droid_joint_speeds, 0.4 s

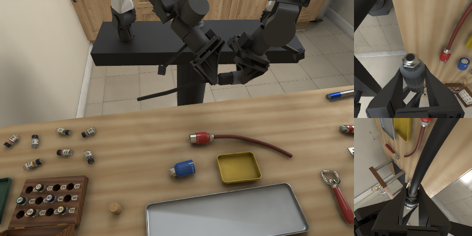R joints 44 9 126 -11 80 -66, 409 18 933, 47 68 -55, -69 -10 -72, 23. L joints 24 18 92 57 66 -56, 394 111 937, 1 -46 -89, 99 12 -5, 39. Camera 833 -88 1344, -58 0 -82, 1 100 -1

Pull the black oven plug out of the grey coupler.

[-0.39, 0.03, 0.12, 0.48, 0.76, 0.00, 0.83, -0.31, 0.00, 0.09, 0.63, 0.75, 0.00, 0.61]
